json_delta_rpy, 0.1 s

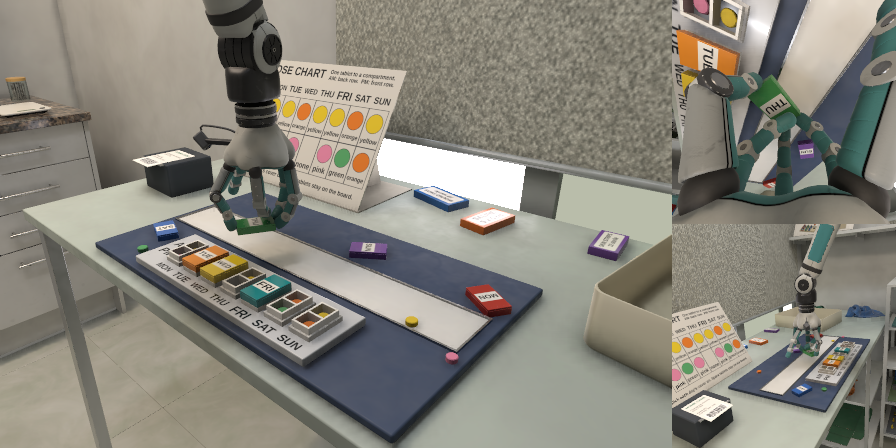R 547 150 81, 2 0 -100, 91 -42 2, 49, tips 0 -52 147, 112 -37 130, 13 18 147, -13 18 147, 7 2 133. Base. Camera 151 -469 383, 61 69 -40, 75 -66 -1

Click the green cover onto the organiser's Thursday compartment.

{"arm": {"position": {"x": -15.4, "y": -16.2, "z": -0.4}, "rotation": {"roll": 0.2, "pitch": -0.1, "yaw": 7.4}, "grip": 0.21}}
